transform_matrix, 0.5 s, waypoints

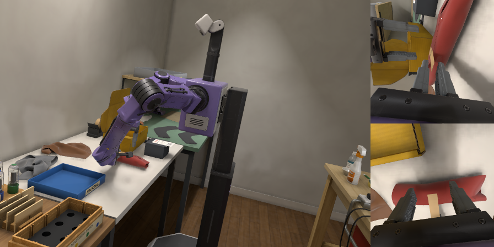R 381 149 88, 0 0 -100, -100 -6 0, 66. L 382 256 62, 16 -94 -29, -2 29 -96, 17. Base. Camera -161 1491 554, 19 -96 -22, -96 -23 17
right matrix: 0.059 -0.998 -0.003 0.381 -0.998 -0.059 0.001 0.149 -0.001 0.003 -1.000 0.088; gripper: 0.066
left matrix: -0.987 -0.016 0.162 0.382 -0.160 0.293 -0.943 0.256 -0.033 -0.956 -0.291 0.062; gripper: 0.017
base: 0.000 0.000 0.000

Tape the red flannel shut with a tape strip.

right matrix: 0.063 -0.998 0.000 0.381 -0.998 -0.063 0.002 0.150 -0.002 0.000 -1.000 0.089
left matrix: -0.984 -0.018 0.176 0.382 -0.174 0.291 -0.941 0.245 -0.034 -0.957 -0.289 0.058
base: 0.000 0.000 0.001
